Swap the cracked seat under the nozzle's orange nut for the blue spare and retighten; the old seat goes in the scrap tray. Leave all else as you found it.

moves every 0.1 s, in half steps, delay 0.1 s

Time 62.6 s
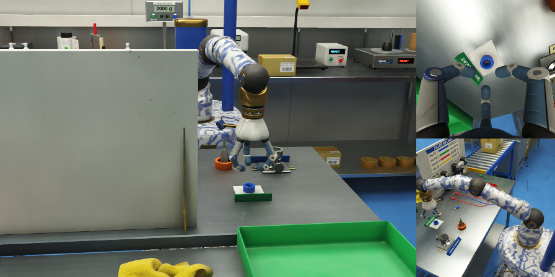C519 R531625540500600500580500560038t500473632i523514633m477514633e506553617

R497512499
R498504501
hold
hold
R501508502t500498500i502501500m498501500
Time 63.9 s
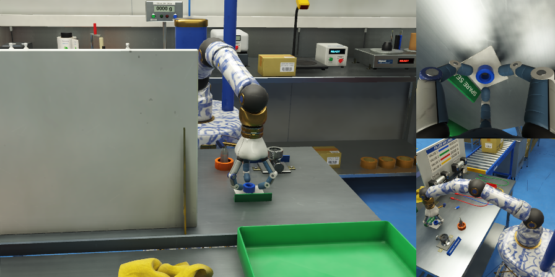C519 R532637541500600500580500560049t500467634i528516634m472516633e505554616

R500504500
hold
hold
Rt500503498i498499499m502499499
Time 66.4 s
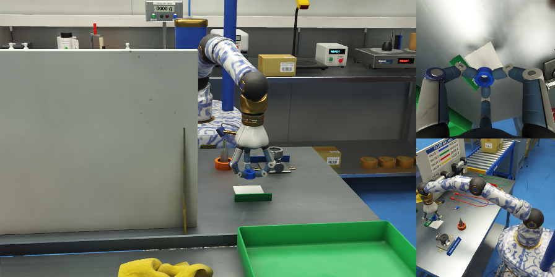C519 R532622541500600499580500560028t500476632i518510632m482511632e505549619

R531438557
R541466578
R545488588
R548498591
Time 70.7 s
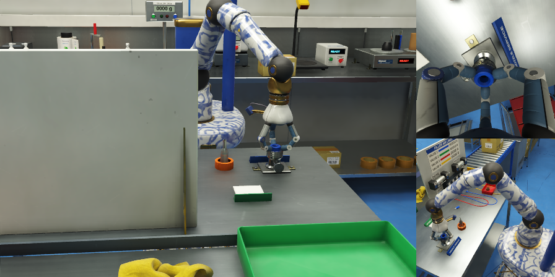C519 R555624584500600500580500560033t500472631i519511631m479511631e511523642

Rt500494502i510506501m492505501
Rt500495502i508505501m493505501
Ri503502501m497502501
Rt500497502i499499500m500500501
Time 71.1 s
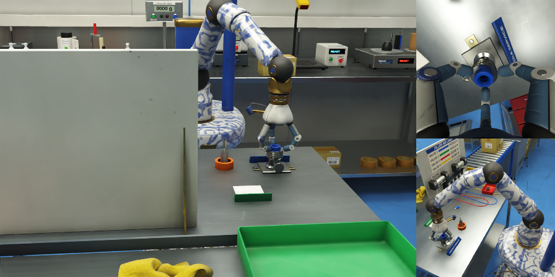C519 R555624584500600500580500560050t500467632i529517632m471517632e511523642

R499500498m502499500
R499494498t500498503i498499500
R497486499t500499501
R498470501t500503499
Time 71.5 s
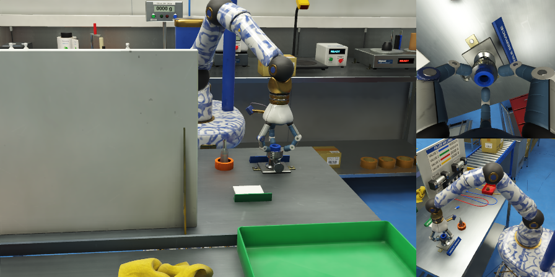C519 R555623584500600500580500560050t500465634i528516632m473516632e510523642

R494458502
R470458501t500503499
R441464502
R417480502
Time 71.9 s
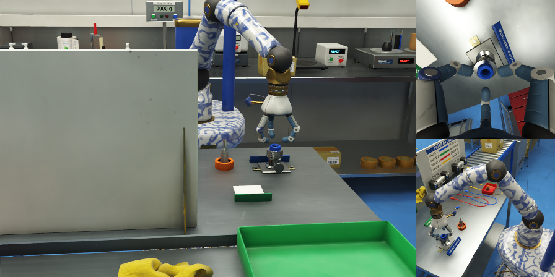C519 R550615584500600500580500560047t500468633i527516632m473516632e506519646

R408494501
R406500502
R406500502
R415500503
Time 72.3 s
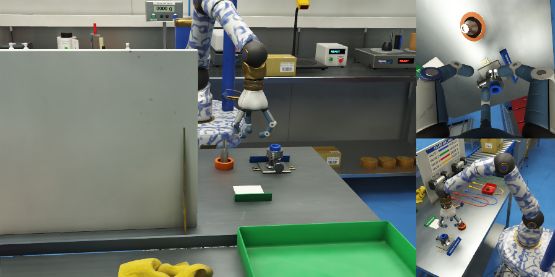C519 R530613585500600500580500560047t500469633i527516632m473516632e497514651

R428500502
R449502501
R468500502
R486500501
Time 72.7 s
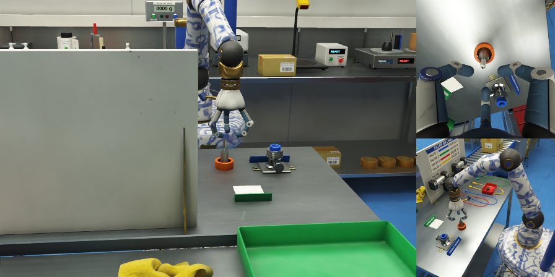C519 R517614585500600500580500560047t500469633i527516632m473516632e493512654

R494500500
hold
hold
hold
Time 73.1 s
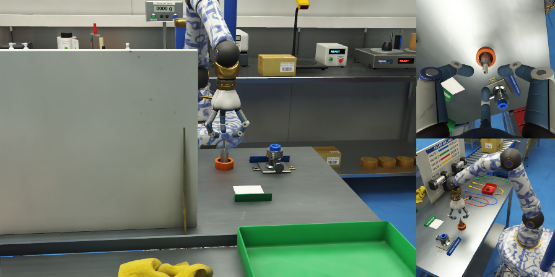C519 R515614585500600500580500560047t500469633i527516632m473516632e493512654

R502512499
R502528499
R500550500
R501562502
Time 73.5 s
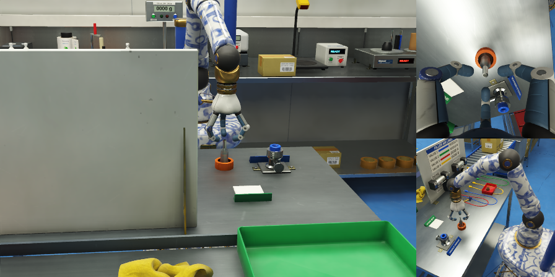C519 R516620585500600500580500560047t500469633i527516632m473516632e493514651

R500560500
R500548500
R500532500
R500522500
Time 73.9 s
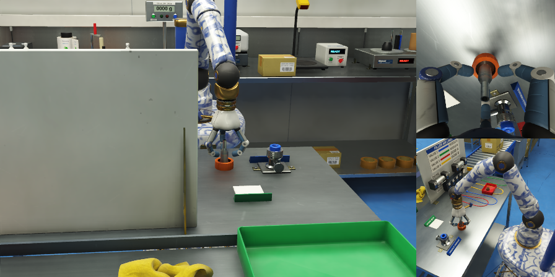C519 R516631585500600500580500560047t500469633i527516632m473516632e494517645

R500512500
hold
hold
hold
Rt500503500i496498500m504497500
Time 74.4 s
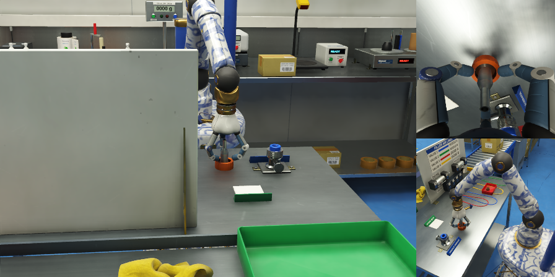C519 R516632585500600500580500560047t500469633i527516632m473516632e494518645

hold
Rt500503500i496498500m504498500
Rt500504500i496497500m504498500
Rt500506500i496497500m504498500
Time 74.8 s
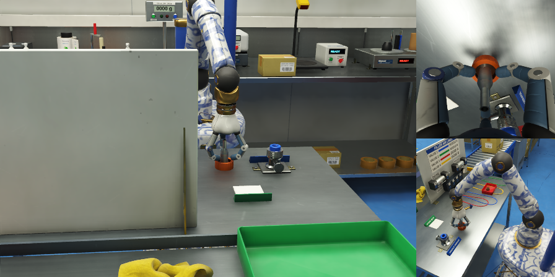C519 R516632585500600500580500560037t500473633i523513632m477513632e494518645

Ri496498500m504498500
Ri496498500m504498500
Rt500503500i496498500m504498500
Rt500503500i496498500m504498500
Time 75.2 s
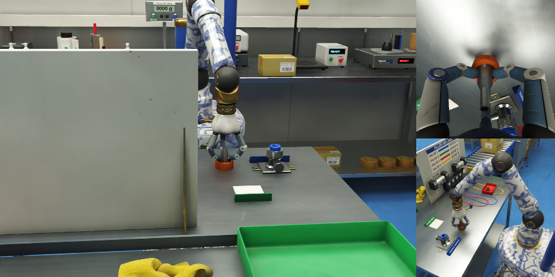C519 R516632585500600500580500560027t500478633i518511632m482511632e494518645

Rt500504500i496498500m504497500
Rt500499500i496497500m504497500
Ri501500500m504497500
Rt500506496i492495495m507496495
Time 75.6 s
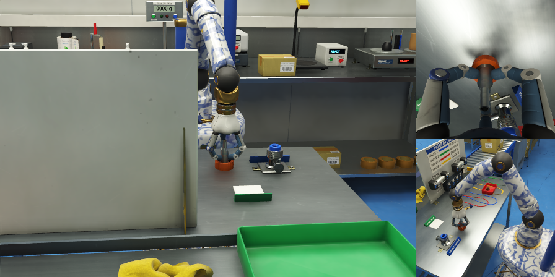C519 R516632585500600500580500560022t500478633i516509633m485508633e494518645

Rt500513493i485492489m514493489
Rt500513492i484491488m513493489
Rt500511493
hold
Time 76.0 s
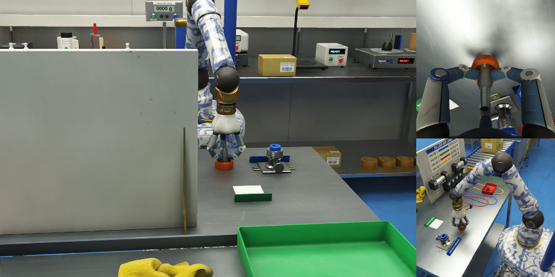C519 R516632585500600500580500560019t500481632i515509632m487508632e494518645

hold
R498492501
R498484501
R500480500
R502476499
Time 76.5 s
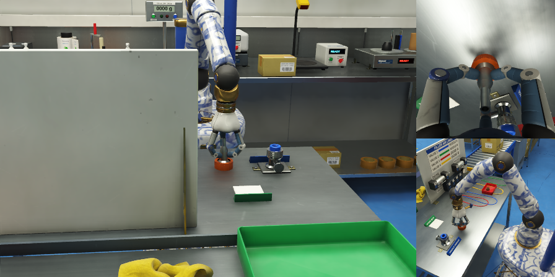C519 R516630585500600500580500560019t500481632i515509632m487508632e494517646

R500462500t500512493i484490487m514492489
R501444502t500513492i483489485m515491487
R503426501t500515490i481488483m517490485
R511416500i480487482m518489484
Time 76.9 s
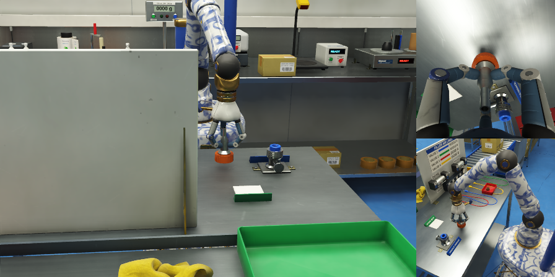C519 R516618585500600500580500560019t500481632i515509632m487508632e493513652

R538426498
R568446497
R588470496
R597486495
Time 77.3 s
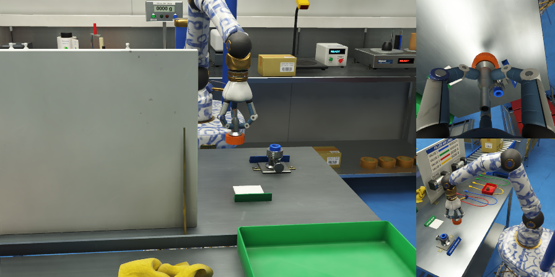C519 R529606585500600500580500560019t500481632i515509632m487508632e496513653

R599492496
R597494497
R585498497
R568506497
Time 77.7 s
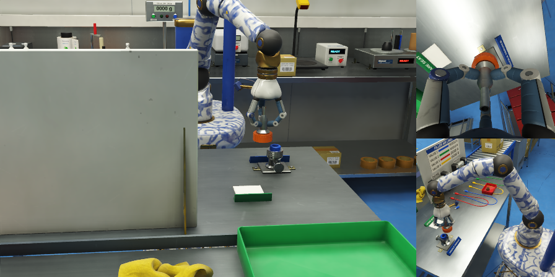C519 R549605584499600500580500560019t500481632i515509632m487508632e505518647

R540516499
R517522500
R503520501
R498516501
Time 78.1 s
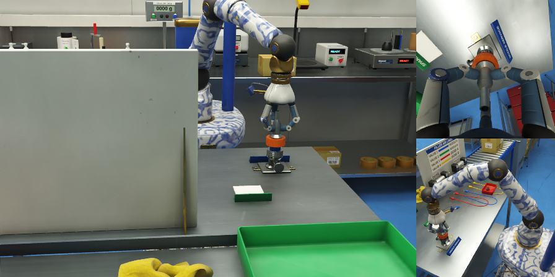C519 R555609584500600500580500560019t500481632i515509632m487508632e508520645

R499508498
hold
hold
hold
R498502501
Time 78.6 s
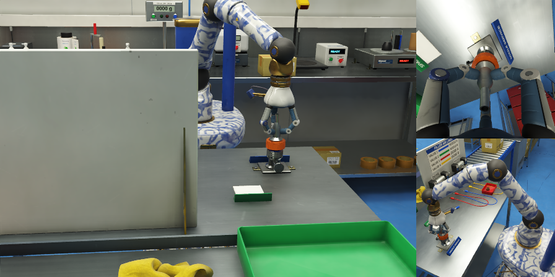C519 R555610584500600500580500560019t500481632i515509632m487508632e508520644

R499506503
R499508503
R500508500
R500508500
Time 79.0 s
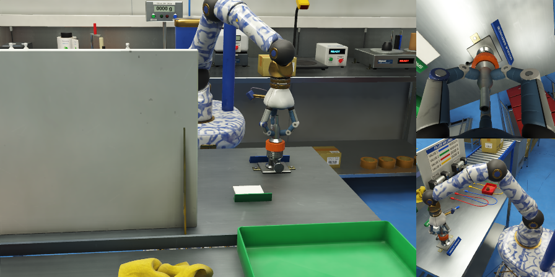C519 R555612584500600500580500560019t500481632i515509632m487508632e508521644

R500508500i480486481
R498508501
R498508501
R500506500
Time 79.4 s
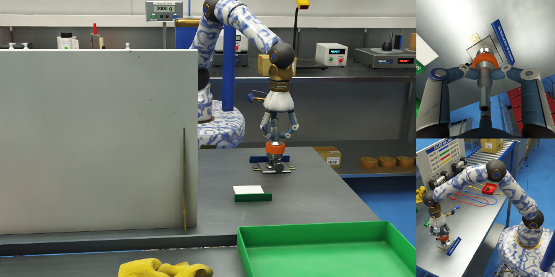C519 R555614584500600500580500560019t500481632i515509632m487508632e508521644

R500506500
R500508500
R500508500
R500506500
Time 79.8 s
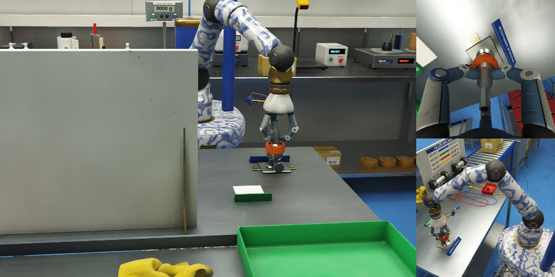C519 R555616584500600500580500560019t500481632i515509632m487508632e508522643

R500498500
hold
hold
hold
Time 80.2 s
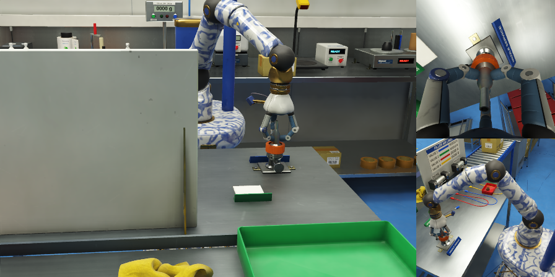C519 R555616584500600500580500560019t500481632i515509632m487508632e508522643

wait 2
R498500501t500515491i481486486m517489488
Rt500509497i487489490m511492493
R500500500t500497508i500497507m497500509
Rt500467517i530516518m468518519
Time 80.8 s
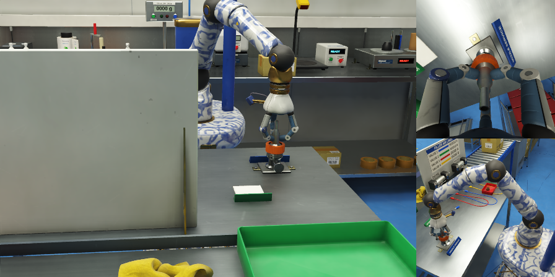C519 R555615584500600500580500560020t500480635i516508634m486507634e508522643

Rt500448514i546527516m449530515
Rt500448505i548530506m452529505
Rt500468497i532520497m469519496
Rt500486497i516510496m485509496
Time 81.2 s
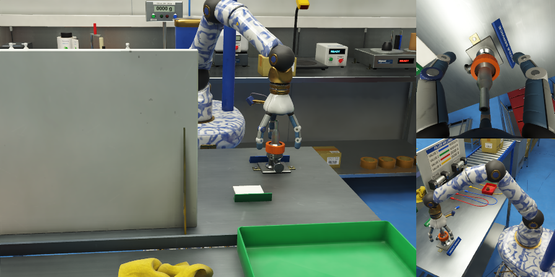C519 R555616584500600500580500560135t500423648i565537649m435537649e508522643

hold
Ri502502499m497501499
Rt500499500
R498500501500498500500t500504500i498499499m502499499
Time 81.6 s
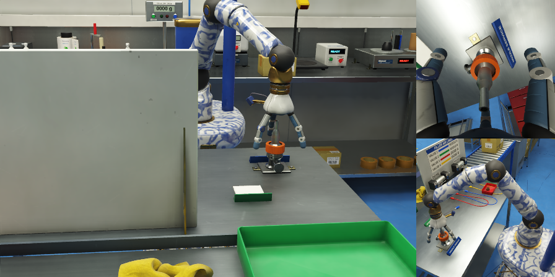C519 R555616584500600500580500560142t500418647i571541647m429541647e508522643

R498502501500486500500t500512500i494496500m507496500
R500502500500472500500t500512500i491494500m510494500
R500504500500464500500t500510500i491494500m510494500
R500504500500464500500t500506500i491495500m510495500
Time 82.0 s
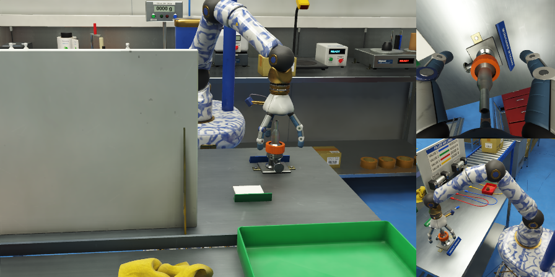C519 R555616584500600500568500574124t500431647i561535647m439535647e507522642

R498504501500464500500t500505500i491495500m510495500
R500504500500464500500t500504500i491495500m510494500
R500504500500464500500t500505500i491495500m509494500
R500504500500464500500t500507500i491495500m510494500
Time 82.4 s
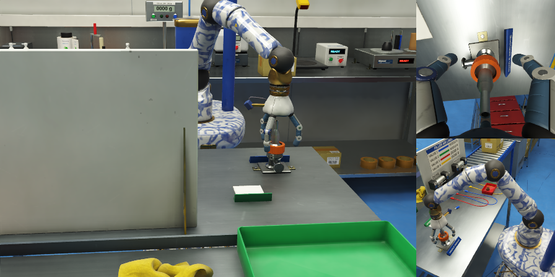C519 R555617584500600500545500589103t500437647i551529647m451528647e506523641

R498504501500464500500t500508500i491495500m510494500
R498502501500464500500t500508500i491495500m510494500
R497502499500464500500t500508500i490494500m504498500
R500504500500464500500t500508500i496498500m504498500
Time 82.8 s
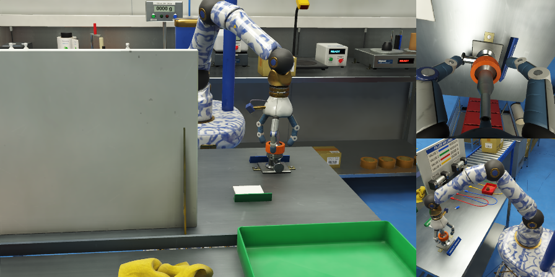C519 R555618584500600500519500598080t500447647i540523647m461522647e504523640

R500504500500464500500t500508500i495497500m504498500
R500504500500464500500i499499500m501500500
R500504500500462500500t500509498i485492496m513492497
R500504500500462500500t500502500i498499500m501499500
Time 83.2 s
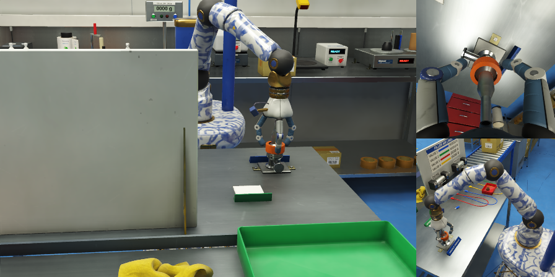C519 R555619584500600500490500600066t500456647i534520647m466520647e503524638

R498504501500464500500t500505499i496498499m505497499
R500502500500464500500t500501501i505502501m495503501
R499502498500464500500t500501500m497502500
R499504498500464500500i503502500
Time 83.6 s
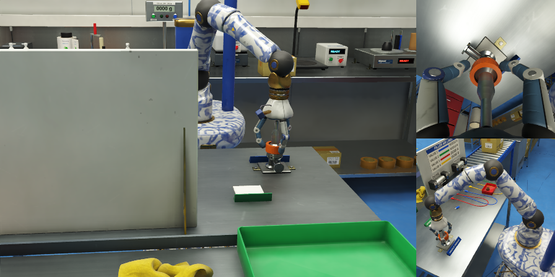C519 R555620584500600500463500593063t500460647i534520647m466519646e501525637

R500504500500464500500m499501500
R500504500500464500500
R498504501500464500500
R498502501500466500500
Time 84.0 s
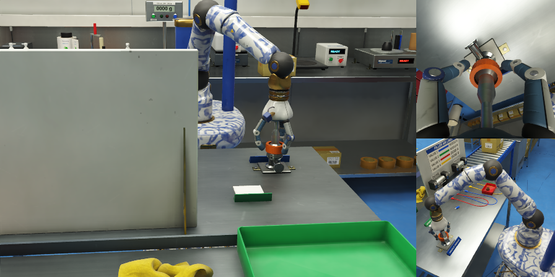C519 R554621584500600500439500579065t500459646i535521646m465520646e500526635

R500502500500478500500
hold
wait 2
Rt500505500i496497500m504498500
R500500500500502500500e491504493
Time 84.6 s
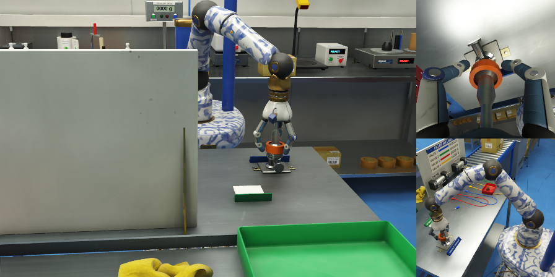C519 R554621584500600500431500573065t500459646i535520646m465520646e499527634

Rt500505500m504498500e487506490
R498500501500504500500t500504500i496498500m504498500
R500498500500508500500t500511497i486492496m514492496
R500498500500518500500t500526490i469482484m532481484
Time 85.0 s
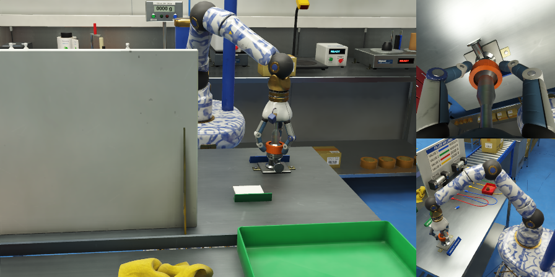C519 R554621584500600500433500575055t500465647i530517646m469518647e498527633

R500500500500554500500t500536482i458476472m542475472
R500498500500590500500t500530486i463480478m536477478
R500498500500606500500t500526489i468483483m531480482
R500498500500610500500t500523491i471485486m528481485
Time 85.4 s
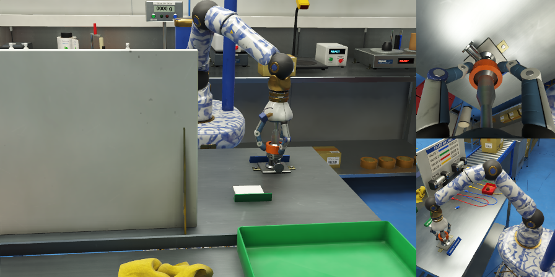C519 R554621584500600500476500597050t500467646i529516646m472518646e501526636

R500498500498612501500t500521492i473486488m525482487
R500498500498610501500t500520493i475487489m524483488
R500498500500610500500t500519493m523483488
R500498500500610500500t500518493i476488489m522483489
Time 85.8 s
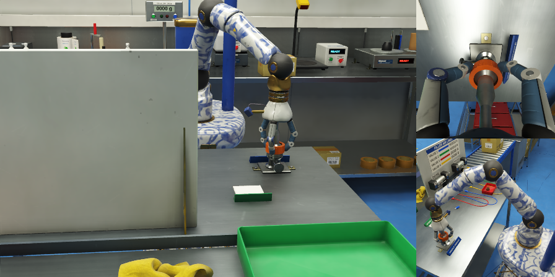C519 R554622584500600500556500583051t500467646i529516646m472518646e506524639

R500498500498610501500t500518494i477488490
R499498498498610501500m521484490
R499498498500610500500t500519493i476488490m522484489
R499498498500610500500
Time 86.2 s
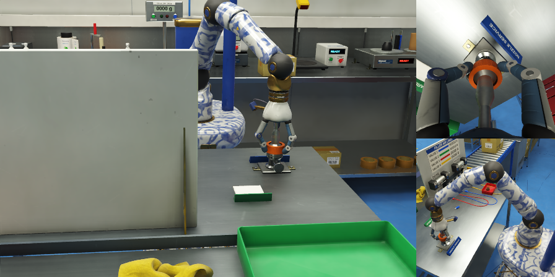C519 R554622584500600500599500514051t500466646i529516646m471518646e510523642

R499498498500610500500
R499498498500610500500
R499498498500610500500
R500498500498610501500
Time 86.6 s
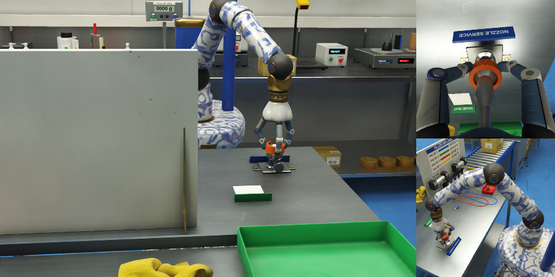C519 R554622584500600500577500437051t500466646i529516646m471517646e515522645

R500498500498610501500
R499498498500610500500
R499498498500610500500t500520493m523483489
R500498500500610500500
